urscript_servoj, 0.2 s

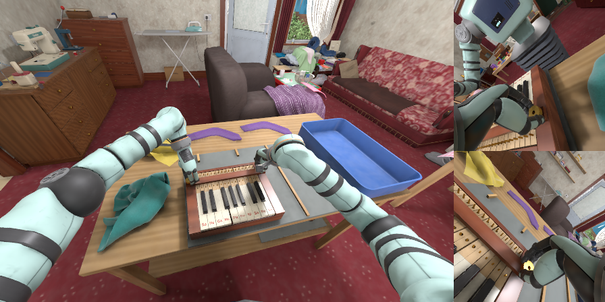R joints 38 46 -20 115 66 -106 75, 533 -237 87, 0 0 -100, 100 0 0, 12, tips 11 27 103, 20 47 103, 5 56 105. L joints 87 17 -60 40 153 -129 -66, 529 19 86, -1 -1 -100, 90 43 -1, 12, tips 21 -26 104, 17 -56 106, 4 -47 103. Torso joints 202. Base. Head -12 33. Camera 174 -18 547, 70 -17 -69, -20 -98 4
servoj([0.6591, 0.8046, -0.3496, 2.0106, 1.1593, -1.8535, 1.3111]) # right
rq_move(217) # right
set_thumb([0.011, 0.027, 0.103]) # right
set_index([0.020, 0.047, 0.103]) # right
set_middle([0.005, 0.056, 0.105]) # right
servoj([1.5145, 0.2887, -1.0462, 0.7025, 2.6672, -2.2591, -1.1447]) # left
rq_move(216) # left
set_thumb([0.021, -0.026, 0.104]) # left
set_index([0.017, -0.056, 0.106]) # left
set_middle([0.004, -0.047, 0.103]) # left
set_torso([0.202])
set_base([0.000, 0.000, 0.0000])
set_head([-0.2089, 0.5837])

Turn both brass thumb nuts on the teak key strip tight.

servoj([0.6852, 0.7685, -0.3798, 2.0129, 1.1221, -2.0052, 1.5428]) # right
rq_move(253) # right
set_thumb([0.019, 0.054, 0.090]) # right
set_index([0.018, 0.042, 0.101]) # right
set_middle([0.005, 0.038, 0.097]) # right
servoj([1.5546, 0.2172, -1.0635, 0.5883, 2.7192, -2.4161, -1.2265]) # left
rq_move(255) # left
set_thumb([0.013, -0.056, 0.090]) # left
set_index([0.017, -0.034, 0.098]) # left
set_middle([0.005, -0.042, 0.100]) # left
set_base([0.000, 0.000, -0.0003])
set_head([-0.2072, 0.5843])
